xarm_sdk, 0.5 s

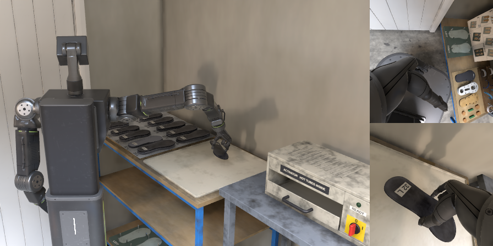R 247 -633 906, 2 31 -95, 16 -94 -30, 39, tips 13 3 105, 12 72 106, 5 38 53, -8 35 47, -18 34 43. L 154 10 471, -3 -88 -48, -53 -39 75, 81, tips 13 10 103, 18 -89 104, 3 -90 105, -10 -90 102, -24 -88 86. Base. Camera -1740 -425 1804, 93 -2 -36, -2 -100 0
right.set_servo_cartesian([246.6, -632.9, 906.2, -162.5, -3.7, 8.5])
right.set_gripper_position(415)
right.move_thumb(12.6, 3.2, 104.7)
right.move_index(12.5, 72.3, 105.8)
right.move_middle(5.4, 38.0, 52.5)
right.move_ring(-8.3, 35.0, 47.2)
right.move_little(-18.3, 34.0, 43.2)
left.set_servo_cartesian([154.3, 10.4, 470.8, 122.7, -27.0, -18.1])
left.set_gripper_position(850)
left.move_thumb(12.7, 10.4, 103.3)
left.move_index(17.7, -89.0, 104.2)
left.move_middle(3.4, -89.5, 105.2)
left.move_ring(-10.5, -90.1, 102.1)
left.move_little(-23.6, -87.9, 85.7)
base.move(0.0, 0.0, 0.0)

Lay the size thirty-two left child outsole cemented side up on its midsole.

right.set_servo_cartesian([304.6, -525.4, 906.1, -161.8, -3.8, 50.3])
right.set_gripper_position(254)
right.move_thumb(13.7, 22.6, 103.7)
right.move_index(13.7, 54.2, 104.1)
right.move_middle(5.5, 38.0, 52.5)
right.move_ring(-8.3, 35.1, 46.9)
right.move_little(-18.0, 34.1, 43.2)
left.set_servo_cartesian([154.4, 10.4, 470.5, 122.7, -27.0, -18.2])
left.move_thumb(12.6, 10.3, 103.3)
left.move_ring(-10.6, -90.1, 102.1)
left.move_little(-23.7, -87.9, 85.7)
base.move(0.0, -0.1, 0.0)
